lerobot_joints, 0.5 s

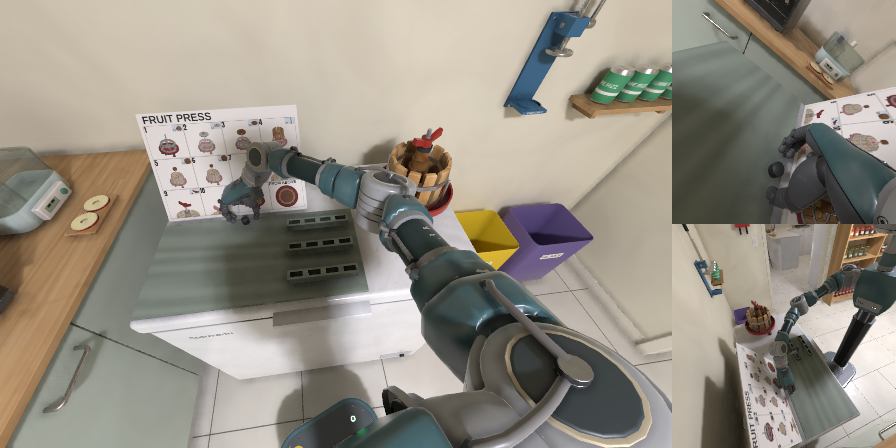R joints 69 19 -73 51 95 -57 -48, 682 -19 33, 0 0 -100, 38 93 0, 50, tips 15 14 125, 23 79 126, 6 78 126, -10 40 66, -22 39 59. Torso joints 731. Base. Camera 123 -37 597, 56 -29 -77, -45 -89 0
{"j1.pos": 68.5, "j2.pos": 19.4, "j3.pos": -72.8, "j4.pos": 50.9, "j5.pos": 94.7, "j6.pos": -56.8, "j7.pos": -47.7, "grip.pos": 52, "thumb_x.pos": 15.4, "thumb_y.pos": 13.8, "thumb_z.pos": 124.6, "index_x.pos": 23.5, "index_y.pos": 79.0, "index_z.pos": 125.6, "middle_x.pos": 6.1, "middle_y.pos": 78.2, "middle_z.pos": 125.6, "ring_x.pos": -10.0, "ring_y.pos": 40.1, "ring_z.pos": 65.7, "little_x.pos": -21.8, "little_y.pos": 39.2, "little_z.pos": 59.2, "t1.pos": 731.3, "forward.pos": 0.0, "left.pos": 0.0, "turn_left.pos": 0.0}

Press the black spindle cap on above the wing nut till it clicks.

{"j1.pos": 67.9, "j2.pos": 19.0, "j3.pos": -72.7, "j4.pos": 50.1, "j5.pos": 94.7, "j6.pos": -56.3, "j7.pos": -48.4, "grip.pos": 34, "thumb_x.pos": 15.0, "thumb_y.pos": 21.8, "thumb_z.pos": 124.6, "index_x.pos": 23.5, "index_y.pos": 67.8, "index_z.pos": 125.7, "middle_x.pos": 6.0, "middle_y.pos": 67.4, "middle_z.pos": 125.6, "ring_x.pos": -10.0, "ring_y.pos": 39.8, "ring_z.pos": 65.1, "little_x.pos": -21.6, "little_y.pos": 39.1, "little_z.pos": 59.2, "t1.pos": 731.3, "forward.pos": 0.0, "left.pos": 0.0, "turn_left.pos": 0.0}
